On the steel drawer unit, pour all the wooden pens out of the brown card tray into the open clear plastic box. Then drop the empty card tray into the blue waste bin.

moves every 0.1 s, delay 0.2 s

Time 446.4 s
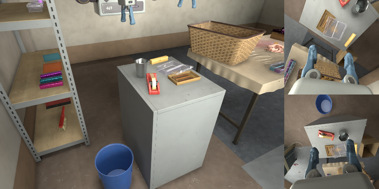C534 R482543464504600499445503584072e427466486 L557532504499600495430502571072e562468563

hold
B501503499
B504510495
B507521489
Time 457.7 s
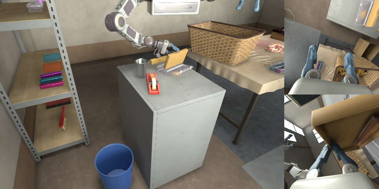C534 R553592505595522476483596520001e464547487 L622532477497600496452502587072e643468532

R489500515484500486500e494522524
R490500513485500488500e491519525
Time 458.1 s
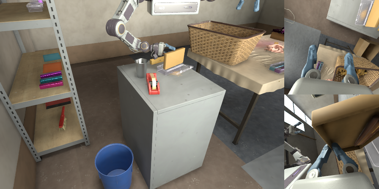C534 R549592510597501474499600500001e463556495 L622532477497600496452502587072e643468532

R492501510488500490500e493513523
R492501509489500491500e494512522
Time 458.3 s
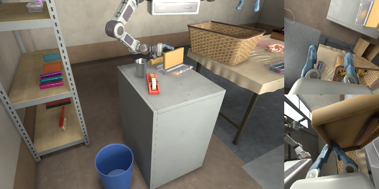C534 R547592512596493474506600493001e461558499 L622532477497600496452502587072e643468532

R494502507491500493500e495509519
R495501505494500495500e496506514
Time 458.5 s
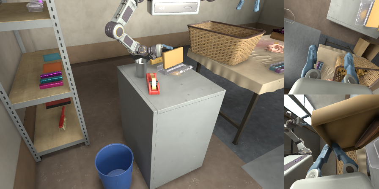C534 R545592514596484475512598485001e459562505 L622532477497600496452502587072e643468532

R498501503
hold
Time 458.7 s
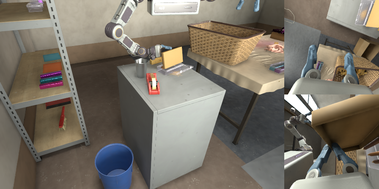C534 R545592515595481476515597481001e459562506 L622532477497600496452502587072e643468532

hold
hold
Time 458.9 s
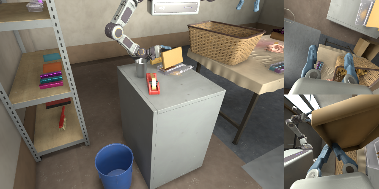C534 R544592515595479476517596479001e458563508 L622532477497600496452502588072e643468532

hold
R499500500
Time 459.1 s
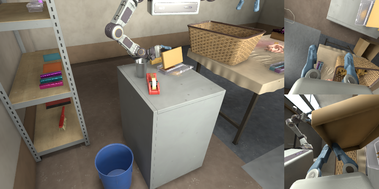C534 R544592515595478476517596479001e458563509 L622532477497600496452502587072e643468532

R497497497499500502500
R493492494498499506500
R488485487496499511500
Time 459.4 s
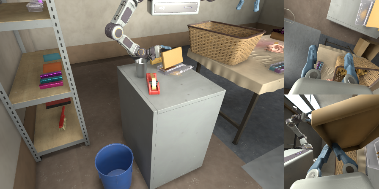C534 R544592515595479476517596479001e458563509 L622532477497600496452502587072e643468532

R484478480494498516500
R482474473492497520500
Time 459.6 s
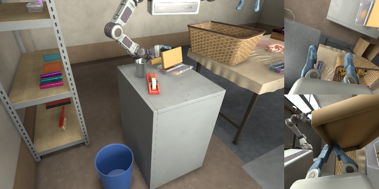C534 R544592515595481477514597479001e457561507 L622532477497600496452502587072e643468532

R482472469491497522500
R483472466491497522500
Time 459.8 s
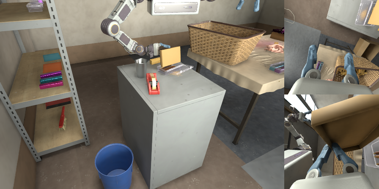C534 R541589512597488478507597476001e453555503 L622532477497600496452502587072e643468532

R485474464491497522500
R487475462492497522500e470437518
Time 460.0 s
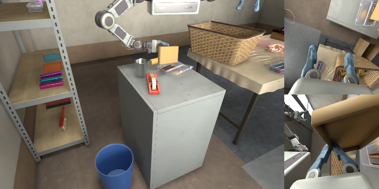C534 R538584507598499480495596471001e447544500 L622532477497600496452502587072e643468532

R488477461491497523500e472446527
R488478460491497523500
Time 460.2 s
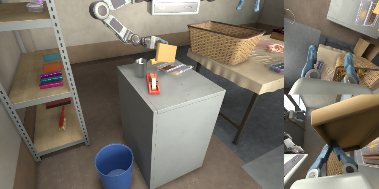C534 R535580501598511481483593466001e441532500 L622532477497600496452502587072e643468532

R488481460491497523500
R488483460491497523500
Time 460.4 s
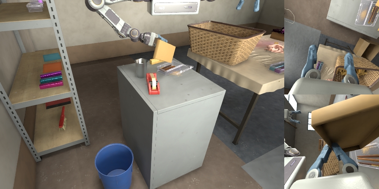C534 R533576495596522482472588462001e437522504 L622532477497600496452502588072e643468532

R487486460491497524500
R486488462491498524500
